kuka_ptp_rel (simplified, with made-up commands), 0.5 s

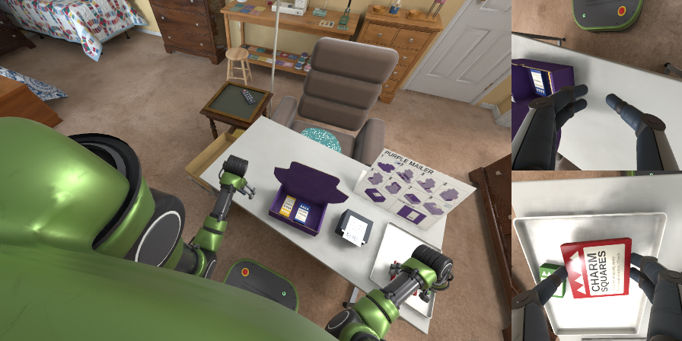R joints 32 -2 98 -36 -78 -114, 388 -492 776, 1 -1 -100, 11 99 -1, 84, tips 0 -49 145, 12 52 147, -12 52 147. L joints 7 -8 114 -15 -99 -102, 421 233 828, 5 -41 -91, 6 91 -41, 26, tips 0 22 146, 12 -21 147, -12 -21 146. Torso joints 636. Base. Camera 95 29 1628, 48 24 -84, 44 -90 0

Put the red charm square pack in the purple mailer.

R: PTP_REL {A1 -17.93, A2 -9.44, A3 18.30, A4 -0.37, A5 -8.26, A6 12.30}
R: GRIP(69.0)
L: PTP_REL {A1 -0.07, A2 0.08, A3 -0.09, A4 -0.04, A5 -0.03, A6 0.06}
L: GRIP(25.7)
